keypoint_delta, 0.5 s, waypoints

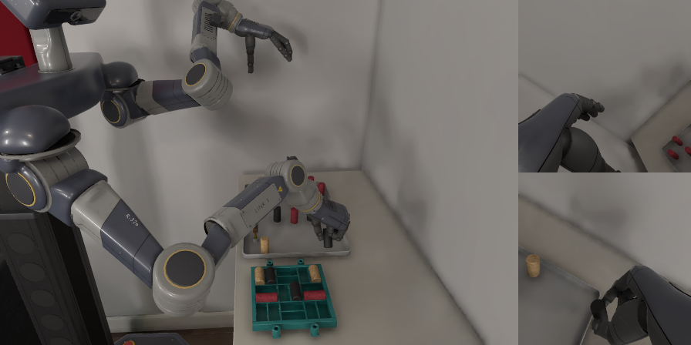R 160 541 721, 0 98 20, 100 0 4, 8, tips 15 30 125, 15 63 126, 6 45 64, -10 42 58, -22 41 52. L 26 183 1073, 31 95 9, -95 30 10, 96, tips 15 12 123, 21 -106 124, 4 -106 125, -13 -107 122, -28 -104 102. Base. Camera 1471, -1 45 89, 100 2 0

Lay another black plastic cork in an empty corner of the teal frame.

R460507463513487364497487364t501509498i502491498m500500500r500500500l500500500 L500500500 B500500500
